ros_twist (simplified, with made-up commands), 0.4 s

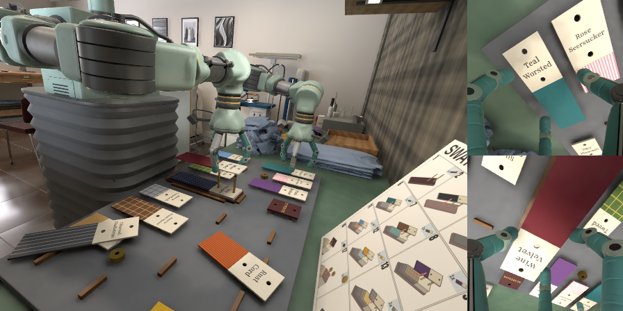R 441 22 108, 1 0 -100, 0 100 0, 74, tips 0 -48 146, 38 22 146, -37 22 146. L 595 283 58, -1 -1 -100, 0 -100 1, 92, tips 0 55 147, 47 -27 146, -47 -27 147. Base. Camera 693 -481 330, -39 86 -34, 90 44 8

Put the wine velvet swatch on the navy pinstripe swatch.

right_twist: {linear: {x: -0.011, y: 0.006, z: -0.018}, angular: {x: 0.00, y: 0.00, z: 0.00}}
right_gripper: {position: 0.059}
right_thumb: {thumb_x: 0.000, thumb_y: 0.000, thumb_z: 0.000}
right_index: {index_x: 0.000, index_y: 0.000, index_z: 0.000}
right_middle: {middle_x: 0.000, middle_y: 0.000, middle_z: 0.000}
left_twist: {linear: {x: 0.014, y: 0.021, z: -0.006}, angular: {x: 0.00, y: 0.00, z: 0.00}}
left_gripper: {position: 0.093}
left_thumb: {thumb_x: 0.000, thumb_y: 0.000, thumb_z: 0.000}
left_index: {index_x: 0.000, index_y: 0.000, index_z: 0.000}
left_middle: {middle_x: 0.000, middle_y: 0.000, middle_z: 0.000}
cmd_vel: {linear: {x: 0.000, y: 0.000}, angular: {z: 0.000}}
